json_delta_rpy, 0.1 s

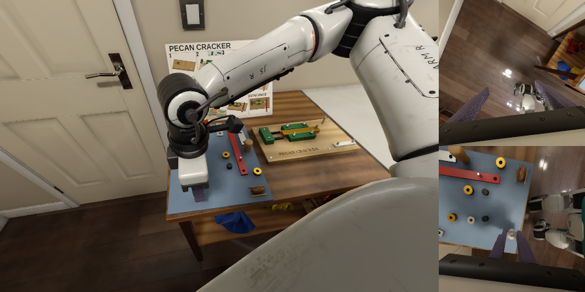R 348 -97 57, 0 0 -100, -94 33 0, 27. L 347 350 190, 0 0 -100, 33 -94 0, 128. Base. Head -29 46. Camera 140 -39 438, 61 -34 -72, -49 -87 0

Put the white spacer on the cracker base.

{"right": {"position": {"x": 1.1, "y": -15.7, "z": 13.7}, "grip": 0.09}}
